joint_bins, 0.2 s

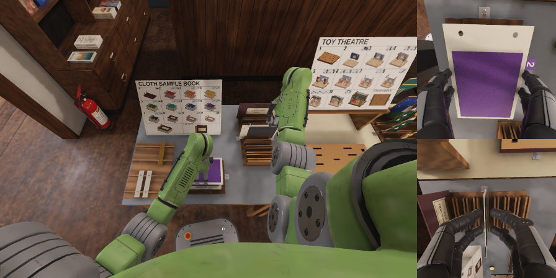R joints 25 5 60 38 135 127 -61, 523 -404 974, 0 0 -100, -99 16 0, 12, tips 19 -14 146, 18 14 146, -18 14 146, -18 -14 146. L joints -38 -15 44 72 136 124 -15, 378 -31 879, 0 0 -100, 98 -17 0, 124, tips 18 70 148, 18 -70 148, -18 -70 148, -18 70 148. Torso joints 821. Base. Head -10 60. Camera 99 -13 1651, 49 -9 -87, -17 -98 0

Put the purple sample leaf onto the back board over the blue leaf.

128 128 128 128 128 128 128 25 128 128 128 128 128 128 128 128 128 128 128 128 128 125 128 130 129 127 128 220 128 128 128 128 128 128 128 128 128 128 128 128 128 128 128 128 128 128
